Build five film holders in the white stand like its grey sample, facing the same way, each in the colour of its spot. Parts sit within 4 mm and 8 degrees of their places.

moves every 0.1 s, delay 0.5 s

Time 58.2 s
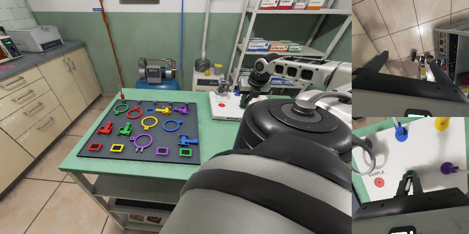C540 R580595391503595530599500490012e598530305 L371556210500600500557500582110e411496150 E445540

hold
hold
R500499500
R500492498
R500482495
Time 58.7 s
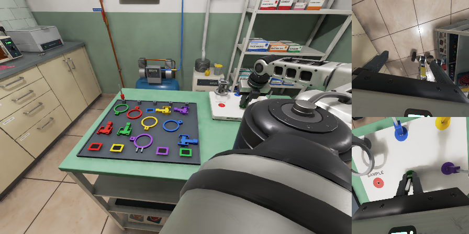C540 R580596391503595530599500490023e598530306 L371556210500600500557500582110e411496150 E445540

R498470492
R495460491e503493491
R489459494e501494496
R483464498e498494504
R472473501501499499500e496496510
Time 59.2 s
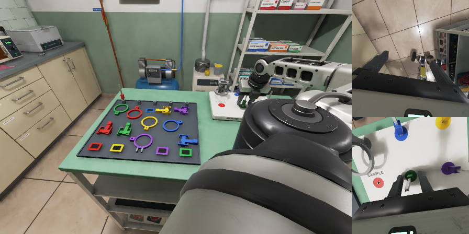C540 R580595390502595530599501490040e598530305 L371556210500600500557500582110e411496150 E445540

R461481502503499499500e494496514
R452490503504500500500
R447498503504500500500
R444502503504500500500
R444503503504500500500
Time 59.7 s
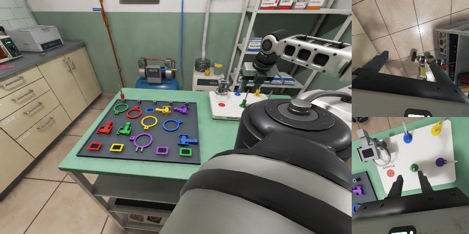C540 R576575387503595530599501490040e599526302 L371555210500600500557500582110e411496150 E445540

R444503503505499500500
R444503503505499500500
R444503503505500500500
R445503503506500500500
R445503503506499499500
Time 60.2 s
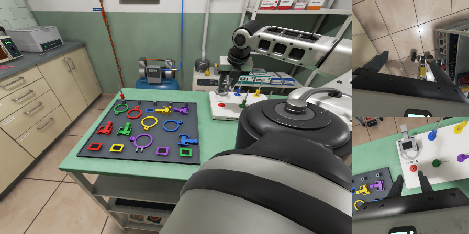C540 R550570388504593537600500490040e594525313 L371556210500600500557500582110e411496150 E445540

R444502503506499499500
R444502503506499500500
R444503503506500500500
R445503503506500500500
R444503503506499500500e451510519
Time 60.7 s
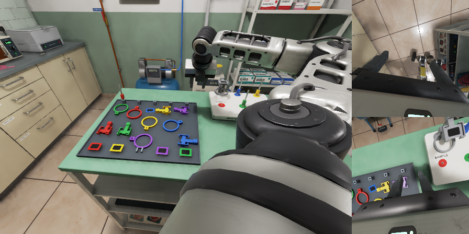C540 R520572390504589545600500491040e581527330 L371556210500600500557500582110e411496150 E445540

R445503503506499500500e448507515
R445502503506499500500e447506511
R444504503505499500500
R444505503505500500500
R445506502505500500500
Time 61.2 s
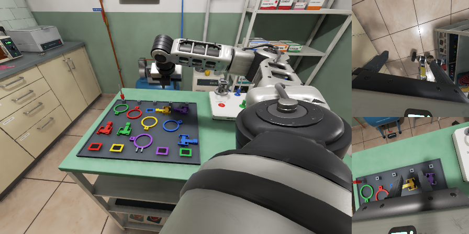C540 R489574391504583555600500492040e557535345 L371556210500600500557500582110e411496150 E445540

R446507502505499500500
R449508502504499500500
R454509503503499500500
R466513503
R479517504
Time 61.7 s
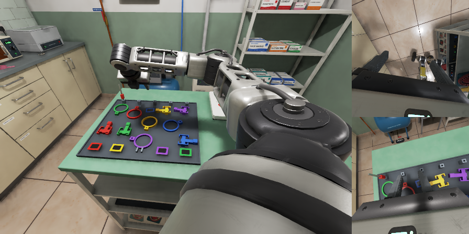C540 R458576393505578563600500492040e527539350 L371556210500600500557500582110e411496150 E445540

R491518507
R498515509
R501509507e500500500
hold
R501500501501500500500
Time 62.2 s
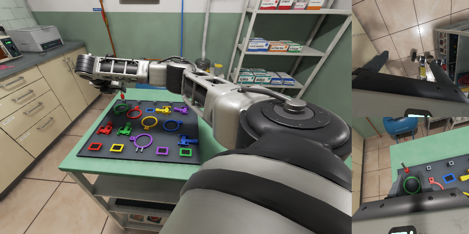C540 R433580394505574567600500493040e502542344 L371556210500600500557500582110e411496150 E445540

R500500500
hold
hold
hold
R500505505
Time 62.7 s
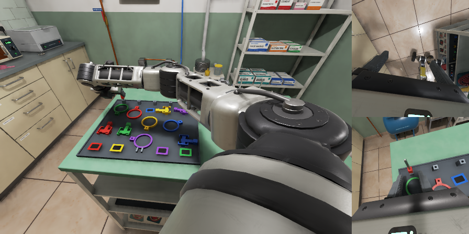C540 R431587397504574568600501493040e499544343 L371556210500600500557500582110e411496150 E445540

R500510510
R501514514
R501515515500501500500
R501513512
R500509508
R501505505
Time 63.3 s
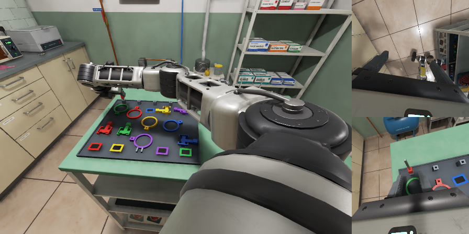C540 R431588398504573568600501493040e498544343 L371556210500600500557500582110e411496150 E445540

hold
R500500500
hold
hold
R500500500500500500460
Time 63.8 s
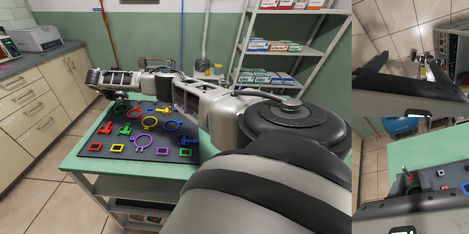C540 R431594404505573568600500492040e495546340 L371556210500600500557500582110e411496150 E445540

hold
hold
hold
R500497500
R500490500
R500484500
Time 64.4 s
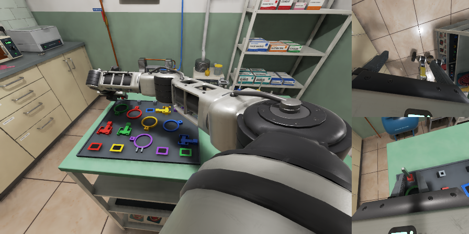C540 R431595405505573568600500492015e495547340 L371556210500600500557500582110e411496150 E445540

R500480500
R500484500
R500492500
hold
hold
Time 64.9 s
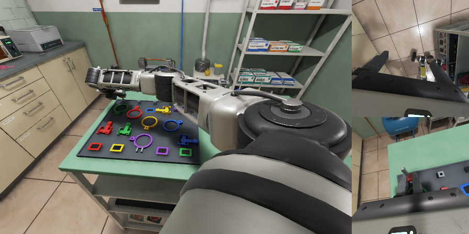C540 R431592405505573568600500492012e495546341 L371556210500600500557500582110e411496150 E445540

R502493500
R506484500
R518477499
R530475497e534488516
R540472497
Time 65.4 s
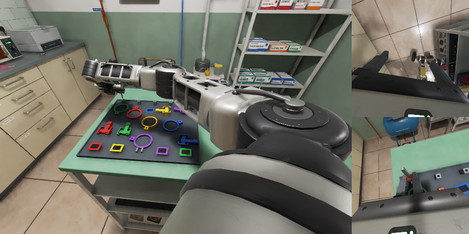C540 R431587405505573568600500492012e496543341 L371556210500600500557500582110e411496150 E445540

R546470496
R548469496
R549471496499501499500
R549474496
R551477496
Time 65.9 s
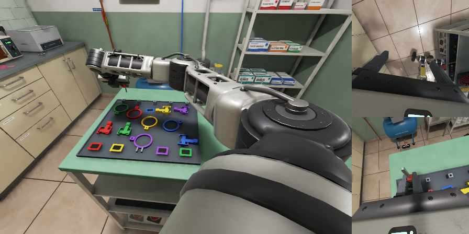C540 R441576404505573568600501493012e505540346 L371556209500600500557500582110e411496150 E445540

R553480495
R554484495
R555489495
R556494496
R556500496500501500500
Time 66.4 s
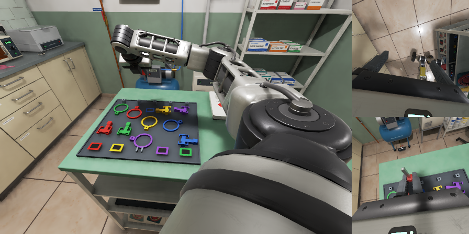C540 R467561402505573568600500492012e531535350 L371556210500600500557500582110e411496150 E445540

R555505495
R554511495
R553516495e544495466
R552520495e539497464
R551523495
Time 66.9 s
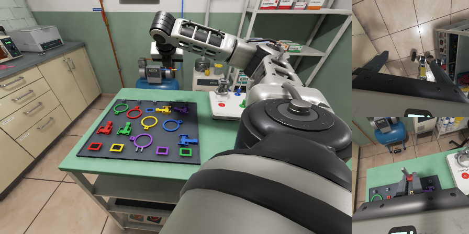C540 R496554399505573568600500492012e558532345 L371556210500600500557500582110e411496150 E445540

R550526496
R548527496
R546528495500501499500
R543529496e517499469
R536528497
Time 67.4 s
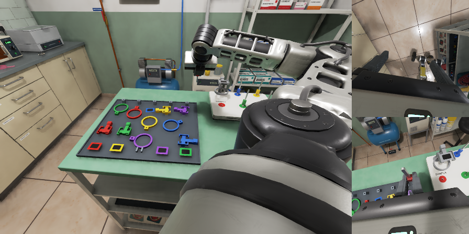C540 R525562397506573568600500491012e583529327 L371556210500600500557500582110e411496150 E445540

R526525498
R514520498
R505516499
R501509500
hold
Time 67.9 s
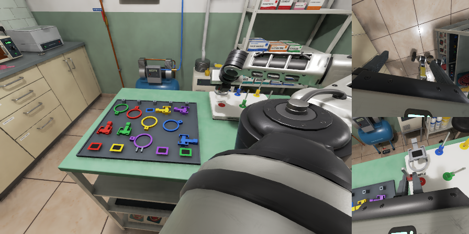C540 R550577395507573568600500490012e596526308 L371556209500600500557500582110e411496150 E445540

hold
hold
hold
hold
hold
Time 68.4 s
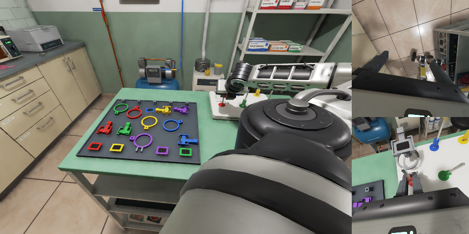C540 R556586394507573568600499490012e598527305 L371555210500600500557500582110e411496150 E445540

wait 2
R500502500500500501500
R500504500
R500505500
R500505500501500500500
R500506500
R500506499
R500505500
R500505500
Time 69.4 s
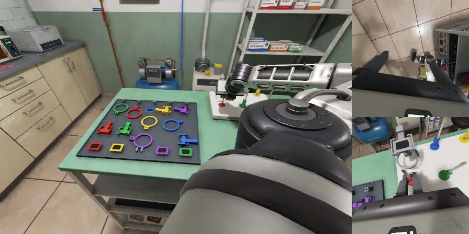C540 R556587394507573568600500490012e598527305 L371555210500600500557500582110e411496150 E445540

R500506500
R500507501
R500506500
R500505500
R500505500
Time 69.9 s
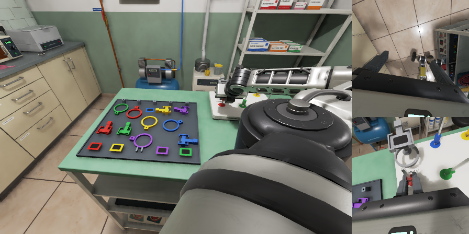C540 R556590394507573569600500490012e598528305 L371555210500600500557500582110e411496150 E445540

R500506500
R500506500
R500504500
R500503500
hold
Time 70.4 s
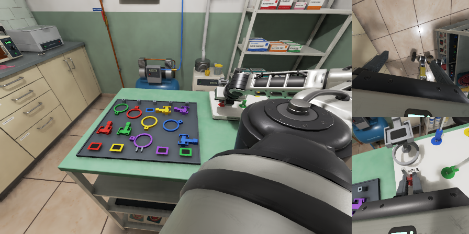C540 R556593394507573569600500490012e597528306 L371555210500600500557500582110e411496150 E445540

hold
R500501501500500500500
hold
hold
hold
R500500500
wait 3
